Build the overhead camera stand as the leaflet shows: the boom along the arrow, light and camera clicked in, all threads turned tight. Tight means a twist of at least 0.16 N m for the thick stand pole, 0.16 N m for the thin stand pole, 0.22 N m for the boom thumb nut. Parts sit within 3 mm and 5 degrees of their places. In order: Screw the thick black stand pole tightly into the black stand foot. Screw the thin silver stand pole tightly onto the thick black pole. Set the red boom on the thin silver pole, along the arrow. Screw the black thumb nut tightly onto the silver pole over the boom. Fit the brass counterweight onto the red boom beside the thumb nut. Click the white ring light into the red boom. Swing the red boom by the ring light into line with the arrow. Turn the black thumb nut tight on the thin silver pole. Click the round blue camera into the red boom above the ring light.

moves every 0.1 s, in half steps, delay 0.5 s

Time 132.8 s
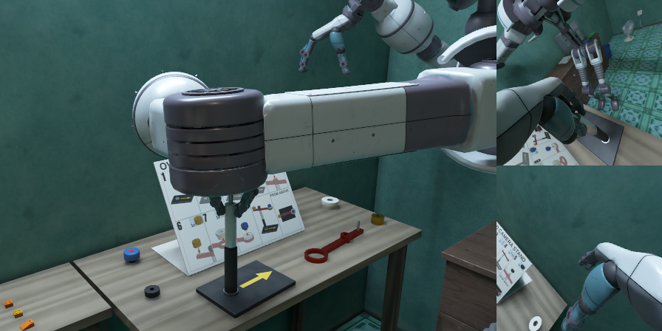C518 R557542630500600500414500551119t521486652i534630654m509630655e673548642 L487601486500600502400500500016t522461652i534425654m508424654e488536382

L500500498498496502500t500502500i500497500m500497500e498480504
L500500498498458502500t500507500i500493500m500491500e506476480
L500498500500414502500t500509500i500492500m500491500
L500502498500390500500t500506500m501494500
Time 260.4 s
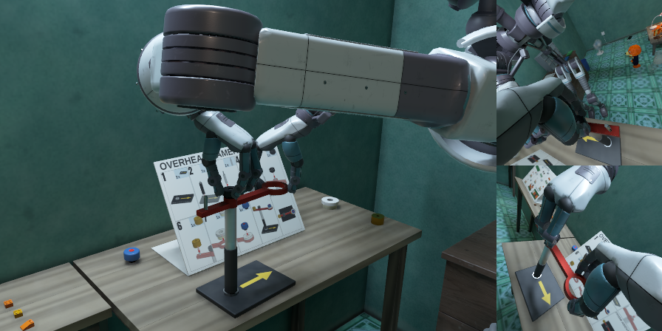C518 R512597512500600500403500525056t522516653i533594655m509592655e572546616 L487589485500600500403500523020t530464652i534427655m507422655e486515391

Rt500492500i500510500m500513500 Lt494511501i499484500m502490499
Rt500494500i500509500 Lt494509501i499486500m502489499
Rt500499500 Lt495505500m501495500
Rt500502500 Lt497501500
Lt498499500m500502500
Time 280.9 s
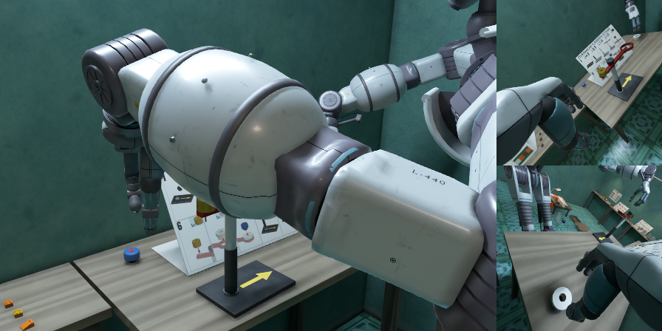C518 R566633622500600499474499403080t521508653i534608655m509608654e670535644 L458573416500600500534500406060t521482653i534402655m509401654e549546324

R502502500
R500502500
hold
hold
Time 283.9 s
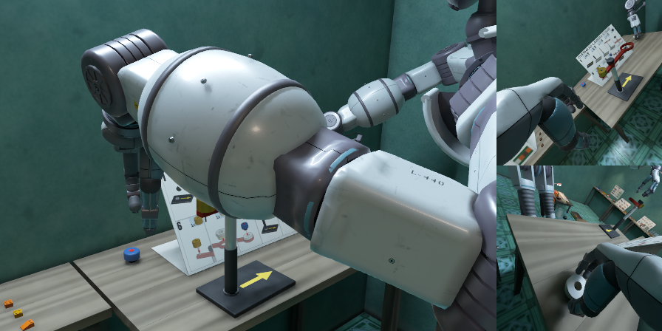C518 R568650624500600500474500404058t522519653i534597655m509598654e665539644 L458573416500600500534500406060t521482653i534402655m509401654e549546324

Rt500509499i500496499m500498499
Rt501516498i499492499m500495498
Rt501517498i499492499m500493498
R500488498t501517498i499491499m500492498
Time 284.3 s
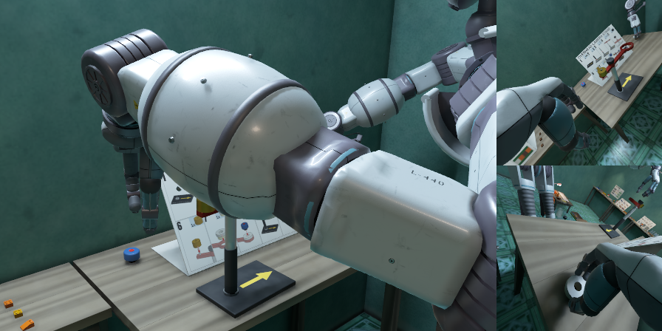C518 R568650624500600500474500404050t521521653i534592655m509591654e665539644 L458573416500600500534500406060t521482653i534402655m509401654e549546324

R498464496500498500500
R490440482500494500500i499491498m500492498
R480424458500490500500
R470422436500488500500e482476502
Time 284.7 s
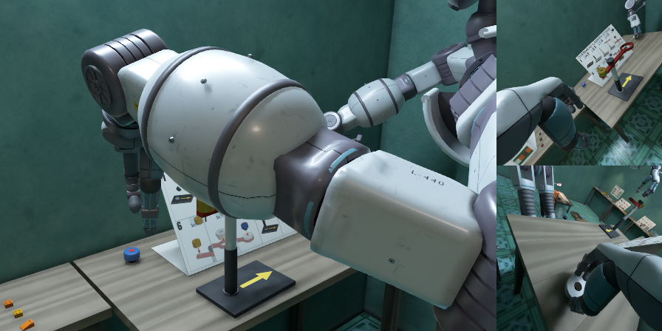C518 R568650624500600500474500404048t521522653i534591654m509591654e665539644 L458573416500600500534500406060t521482653i534402655m509401654e549546324

R464426426500486500500t501513497i500493499m500493499e468474504
R460430422498484500500t500507499i500494500m500494500e458472506
R464442426498486498500t499493502i501504502m500502502 Le500504500
R478464454t499494503i501502502m500501502e472488502
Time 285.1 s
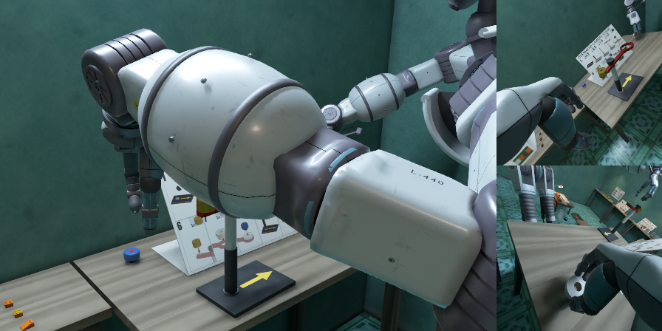C518 R566641621500600500476500403047t521523653i534590654m509590654e667537644 L458573416500600500534500406060t521482653i534402655m509401654e549546324

R492486484500496500500t499497502i500499501m500498501 L500496502500500500500
Rt500502501i500496500
Rt500504500i500495500m500496500
Rt500504500i500495500m500496500
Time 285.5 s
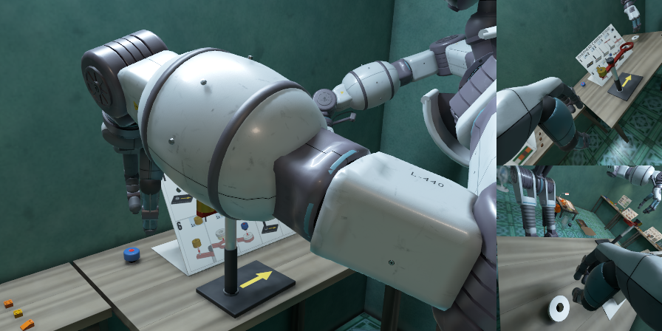C518 R559627606500600500486500401017t522542650i533579653m509579652e662532645 L458574416500600500534500406060t521482653i534402655m509401654e549547324

Rt500504500i500495500m500496500
Rt500504500i500495500m500496500
Rt500504500i500495500m500496500
Rt500504500i500495500m500496500
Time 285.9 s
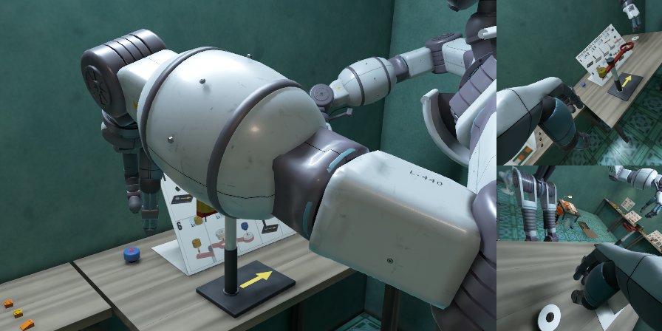C518 R557623602500600501489501401021t521537653i534579654m509578654e658530645 L458573416500600500534500406060t521482653i534402655m509401654e549546325

Rt500504500i500495500m500496500
R500500500t500504500i500495500m500496500
Rt500504500i500495500m500496500
R502502504t500497500i500505500m500504500
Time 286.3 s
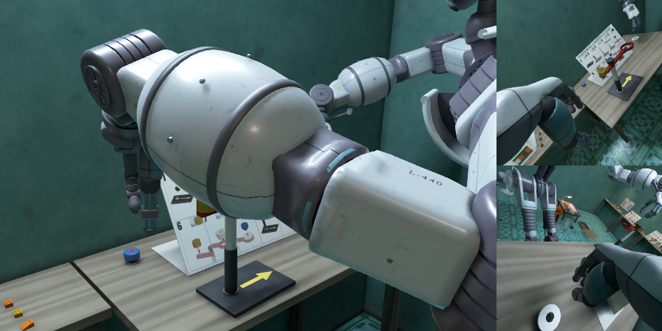C518 R557623602500600500489500401011t522542653i534573655m509574654e658530645 L458573416500600500534500406060t521482653i534402655m509401654e549546325

R506510520500504500500t499492500i500510500m500508500
R512524538500510500500t499489500i500514500m500512500
R516540556500518500500t500489500i500512500m500511500
R518552560500520500500t500489500i500511500m500511500
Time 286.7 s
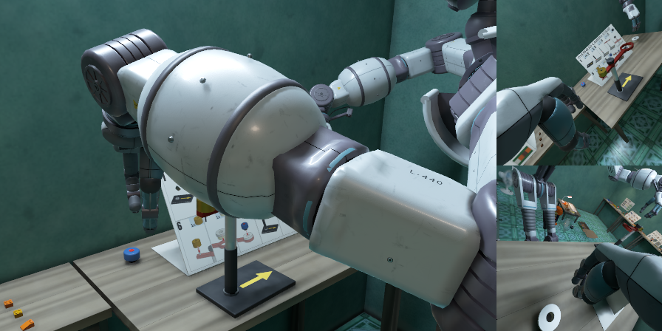C518 R557624602500600500489500401000t522547653i534567655m509568654e658530645 L458573416500600500534500406060t521482653i534402655m509401654e549546325

R514554544500518500500t500488500i500511500m500511500
R506548524500512500500t500488500i500511500m500511500
R502536508t500488500i500511500m500511500
R500526502t500489500i500511500m500511500
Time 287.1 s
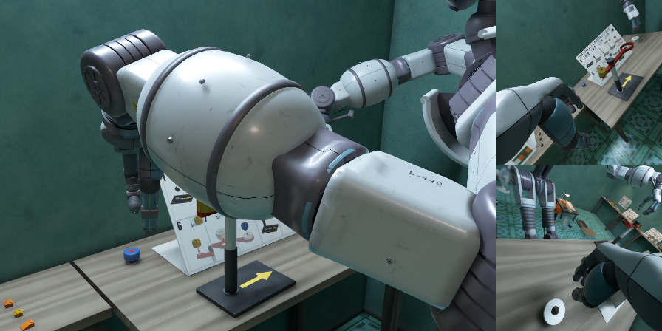C518 R559627607500600500485500401018t521539653i534578655m509578654e660531645 L458573416500600500534500406060t521482653i534402655m509401654e549546325

R500518498t500489500i500511500m500511500
R500512500t500489500i500511500m500511500
R500506500t500492500
hold
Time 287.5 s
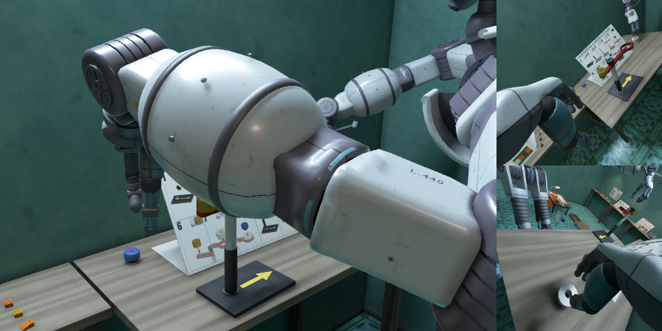C518 R561637616500600500474500404046t521525653i534592655m509592654e664535645 L458573416500600500534500406060t521482653i534402655m509401654e549546325

hold
R500500500
hold
hold
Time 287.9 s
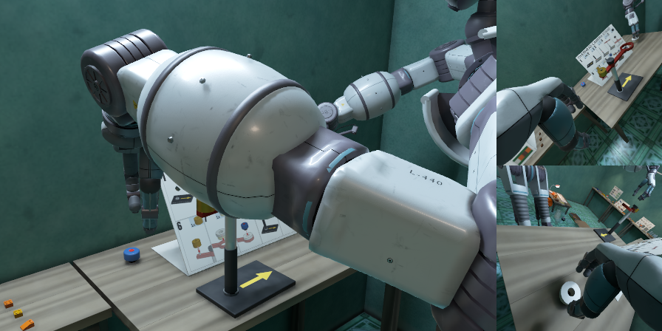C518 R561640615500600500474500404074t521511653i534606655m509606654e663536645 L458573416500600500534500406060t521482653i534402655m509401654e549546325

R500514504e494500500
R500528506e486500502
R500534504
R500534500
R498524500
R502520500
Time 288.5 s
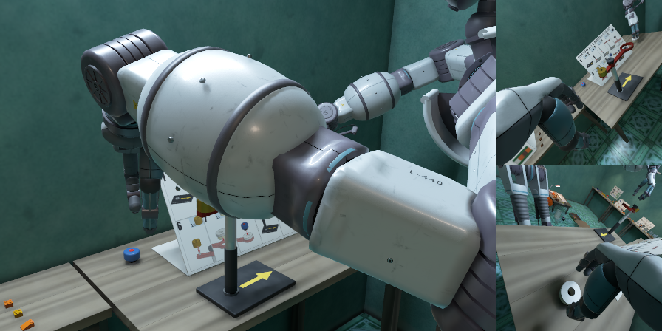C518 R561641615500600500474500404079t521508653i534608655m509608654e663537645 L458573416500600500534500406060t521482653i534402655m509401654e549546325

R502510500
R500506500
hold
hold
